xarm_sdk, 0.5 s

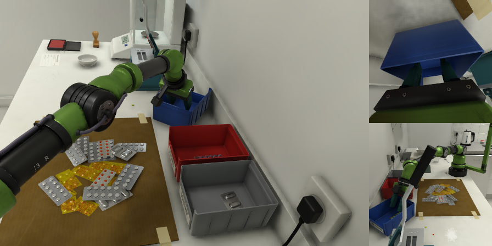R 724 86 59, 51 5 -86, -11 99 0, 48. Camera 27 -295 539, 73 37 -58, 52 -84 12
arm.set_servo_cartesian([724.5, 85.6, 59.3, -179.9, 30.7, -173.8])
arm.set_gripper_position(437)

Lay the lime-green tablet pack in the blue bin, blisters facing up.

arm.set_servo_cartesian([699.4, 82.9, 166.4, -180.0, 29.3, -173.8])
